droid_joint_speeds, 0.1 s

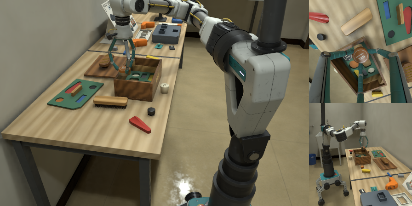R joints 112 91 -89 131 100 -102 115, 413 -436 136, 1 0 -100, 28 -96 0, 50, tips 0 -30 199, 28 16 199, -27 16 199. Torso joints 253. Base. Camera 399 601 633, -10 -83 -55, -99 11 2

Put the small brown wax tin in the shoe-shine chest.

[-0.02, 0.57, -0.15, 0.32, -0.22, 0.04, -0.19, 0.80, 0.000, 0.000, 0.000, 0.000, 0.000, 0.000, 0.000, 0.000, 0.000, -0.018, 0.000, 0.000, 0.00]
